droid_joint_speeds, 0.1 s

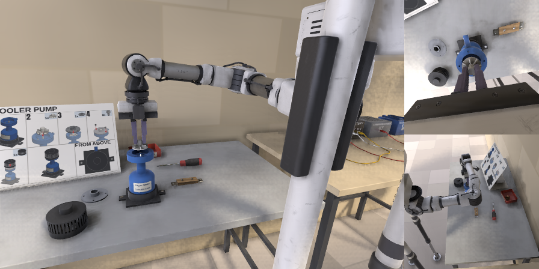R joints 8 94 -83 105 -85 96 -79, 587 344 207, 0 0 -100, -6 -100 0, 15. Torso joints 684. Base. Camera -93 407 441, 88 -36 -31, -36 -93 4

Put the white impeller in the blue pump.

[0.00, -0.01, -0.02, 0.00, -0.01, -0.01, 0.00, 1.00, 0.000, 0.000, 0.000, 0.00]
